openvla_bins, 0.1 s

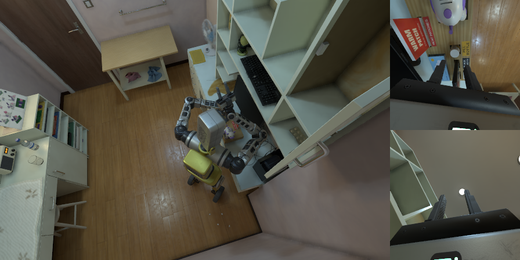R 156 -253 1060, -37 -71 -60, -84 53 -11, 44. L 268 -123 1657, 12 29 95, -99 -1 13, 44. Base. Camera 1632, -8 -44 -89

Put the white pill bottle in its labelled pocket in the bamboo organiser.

128 128 128 128 128 128 103 128 127 126 128 128 128 101 128 128 128
